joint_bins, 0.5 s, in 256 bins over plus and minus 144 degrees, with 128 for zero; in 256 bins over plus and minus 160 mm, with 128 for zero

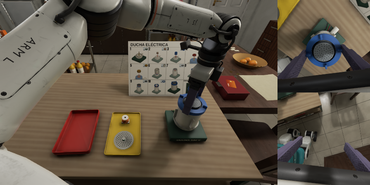R joints 7 137 24 105 -35 101 -152, 301 -322 403, 0 0 -100, 0 -100 0, 128. L joints 115 -1 -125 60 -49 77 125, 545 12 162, 0 0 -100, 98 -21 0, 104. Torso joints 371. Base. Head 27 41. Camera 145 38 508, 67 34 -66, 45 -89 0

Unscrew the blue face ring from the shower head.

128 128 128 128 128 128 128 255 128 128 128 128 128 128 128 234 128 128 128 128 128 128
